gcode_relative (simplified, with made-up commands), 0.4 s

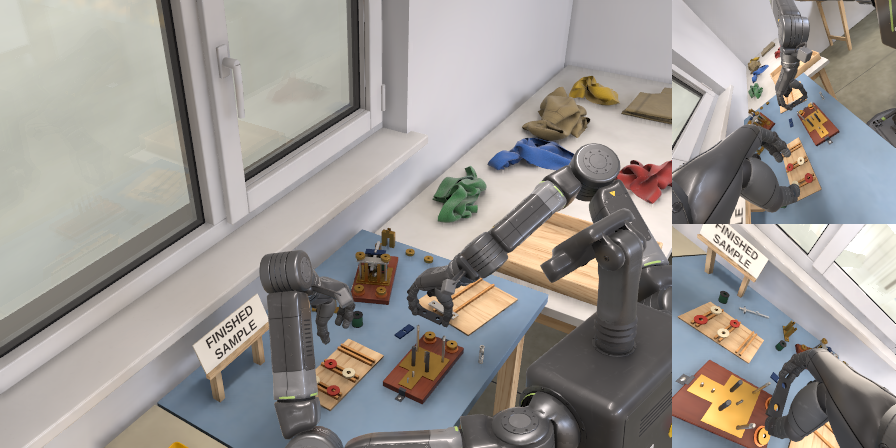R 449 -16 126, 2 1 -100, 99 17 2, 55, tips 15 9 125, 23 80 125, 7 79 125, -10 42 56, -22 42 51. L 451 255 248, 0 0 -100, -25 97 0, 39, tips 15 -20 125, 24 -74 125, 7 -74 126, -10 -40 66, -22 -39 59. Base. Camera -361 931 1167, 64 -54 -54, -67 -75 -4

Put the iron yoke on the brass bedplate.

T1 G91 G1 X-19.7 Y45.9 Z-14.1 A-0.1 B0.0 C2.6 S40.9
T2 G91 G1 X0.0 Y0.0 Z0.0 A0.0 B0.0 C0.0 S39.2
